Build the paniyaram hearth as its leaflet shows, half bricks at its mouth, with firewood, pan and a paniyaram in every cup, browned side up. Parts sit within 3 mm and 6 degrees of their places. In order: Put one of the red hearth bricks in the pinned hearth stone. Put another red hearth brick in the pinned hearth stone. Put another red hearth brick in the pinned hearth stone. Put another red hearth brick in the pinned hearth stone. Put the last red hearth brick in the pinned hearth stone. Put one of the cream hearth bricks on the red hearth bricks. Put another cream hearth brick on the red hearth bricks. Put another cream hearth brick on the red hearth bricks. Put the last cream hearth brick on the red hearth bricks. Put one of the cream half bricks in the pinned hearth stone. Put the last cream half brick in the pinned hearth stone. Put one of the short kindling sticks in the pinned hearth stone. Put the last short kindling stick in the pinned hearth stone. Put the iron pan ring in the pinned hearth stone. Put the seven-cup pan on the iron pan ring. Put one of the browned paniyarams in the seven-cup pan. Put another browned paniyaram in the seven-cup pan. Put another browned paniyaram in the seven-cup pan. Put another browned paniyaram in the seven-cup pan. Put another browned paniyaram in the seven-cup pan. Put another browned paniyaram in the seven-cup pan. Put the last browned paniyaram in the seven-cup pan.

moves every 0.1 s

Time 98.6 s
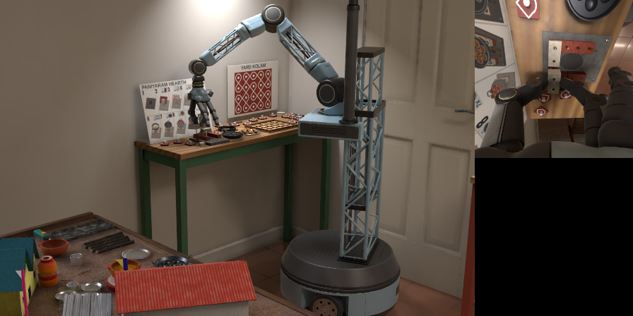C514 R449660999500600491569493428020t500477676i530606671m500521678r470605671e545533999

hold
R499501499499500500500
R500503501
R500503501
R500503499
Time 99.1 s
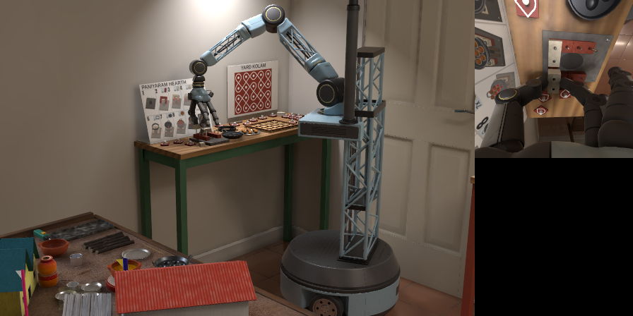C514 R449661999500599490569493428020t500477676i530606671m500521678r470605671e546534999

hold
R501501501
hold
R500500500
hold
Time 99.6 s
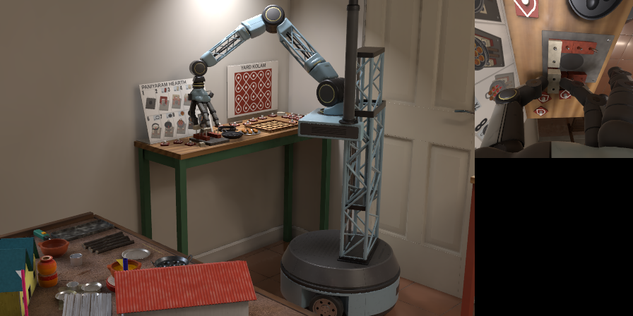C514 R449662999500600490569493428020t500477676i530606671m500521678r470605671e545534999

hold
hold
R501503500499500502500
R501506500498501504500
R501508500
